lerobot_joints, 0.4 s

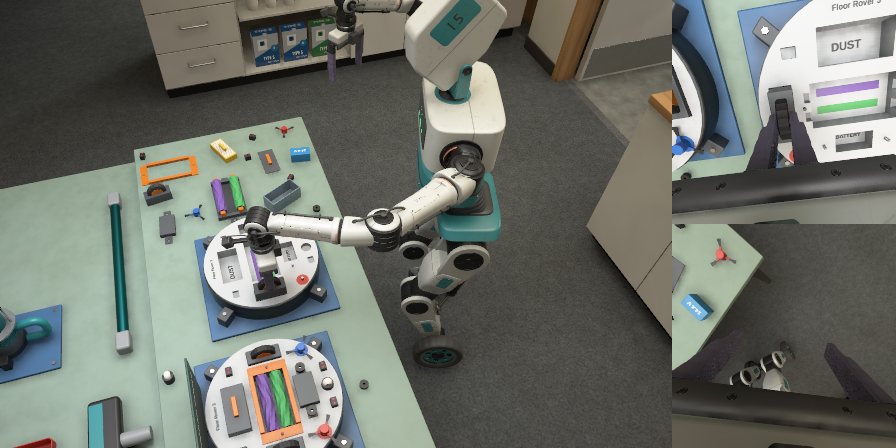R joints 128 76 -107 108 -76 106 -108, 380 -400 249, 0 0 -100, -64 -77 0, 128. L joints 98 48 -100 55 97 -90 26, 571 439 137, 0 0 -100, 32 -95 0, 17. Torso joints 364. Base. Camera 342 1313 1440, 3 -64 -77, -100 -4 -1
{"right_j1.pos": 127.7, "right_j2.pos": 75.9, "right_j3.pos": -107.0, "right_j4.pos": 107.8, "right_j5.pos": -75.5, "right_j6.pos": 106.0, "right_j7.pos": -107.6, "right_grip.pos": 100, "left_j1.pos": 98.1, "left_j2.pos": 47.8, "left_j3.pos": -100.4, "left_j4.pos": 55.5, "left_j5.pos": 97.1, "left_j6.pos": -89.6, "left_j7.pos": 26.0, "left_grip.pos": 13, "t1.pos": 363.6, "forward.pos": 0.0, "left.pos": 0.0, "turn_left.pos": 0.0}

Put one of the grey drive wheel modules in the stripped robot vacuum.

{"right_j1.pos": 127.7, "right_j2.pos": 75.9, "right_j3.pos": -107.0, "right_j4.pos": 107.8, "right_j5.pos": -75.5, "right_j6.pos": 106.0, "right_j7.pos": -107.6, "right_grip.pos": 100, "left_j1.pos": 97.0, "left_j2.pos": 47.8, "left_j3.pos": -100.4, "left_j4.pos": 55.4, "left_j5.pos": 97.0, "left_j6.pos": -88.6, "left_j7.pos": 26.0, "left_grip.pos": 0, "t1.pos": 363.6, "forward.pos": 0.0, "left.pos": 0.0, "turn_left.pos": 0.0}
